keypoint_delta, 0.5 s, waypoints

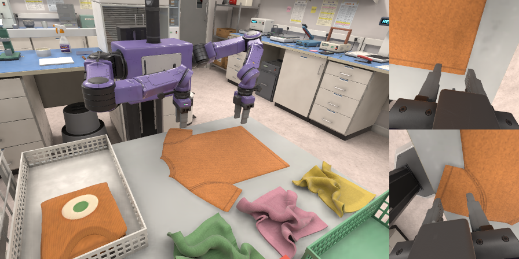R -35 478 867, 0 100 0, 41 0 -91, 45. L 239 471 918, 0 100 0, -41 0 91, 46. Base. Camera 1319, 3 51 86, 100 -5 0

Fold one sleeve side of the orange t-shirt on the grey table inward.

R500546502499501501499501501 L503553503498499500498500500 B500500500
